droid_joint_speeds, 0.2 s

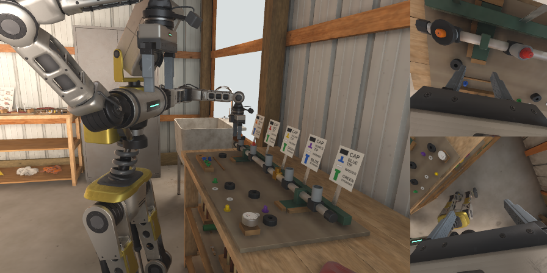R joints 17 136 17 109 -34 103 -154, 256 -312 467, 0 0 -100, 0 -100 0, 110. L joints 89 89 -91 86 90 -88 21, 362 557 162, 0 0 -100, 42 -91 0, 57. Torso joints 476. Base. Camera 482 -897 499, -19 95 -23, 98 21 2

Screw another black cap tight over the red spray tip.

[-0.02, 0.04, 0.03, -0.09, 0.03, 0.06, -0.03, 0.00, -0.18, 0.50, -0.12, 0.12, 0.04, 0.30, -0.38, 0.48, -0.025, 0.000, 0.000, 0.00]
